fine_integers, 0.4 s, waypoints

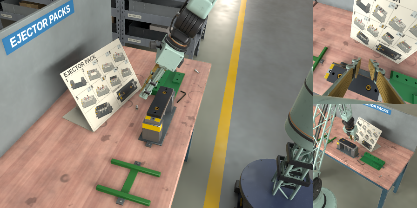R 293 -810 145, 12 -41 -91, -98 -20 -4, 33. Camera 1184 -546 821, -76 -18 -63, -28 96 6
29319,-80981,14506,21992,-18099,5233,3292

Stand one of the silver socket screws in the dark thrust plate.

28292,-83202,11983,17394,-22739,3735,3286
